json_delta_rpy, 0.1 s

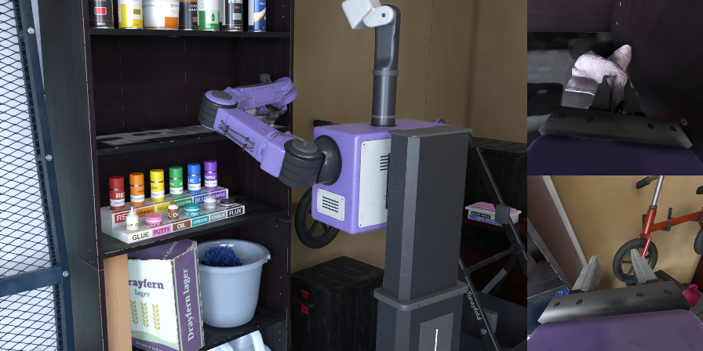R 461 -208 954, 99 -17 0, -17 -99 0, 55. L 647 -4 1177, 86 -16 -49, -18 -98 0, 22. Base. Camera -1060 1059 1422, 83 -52 -22, -53 -85 0

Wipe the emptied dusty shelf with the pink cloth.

{"left": {"position": {"x": -16.1, "y": -4.3, "z": 0.1}, "rotation": {"roll": 0.5, "pitch": 0.8, "yaw": 0.6}, "grip": 0.14}}
